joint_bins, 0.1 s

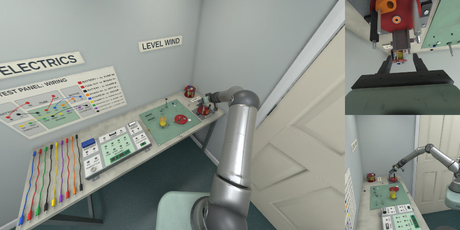R joints 18 55 7 73 65 30 83, 809 -72 106, 66 37 -65, -49 87 0, 57. Torso joints 530. Head 2 45. Camera 14 153 720, 70 3 -71, 4 -100 0

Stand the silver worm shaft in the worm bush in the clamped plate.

122 124 127 130 121 124 117 133 128 128 128
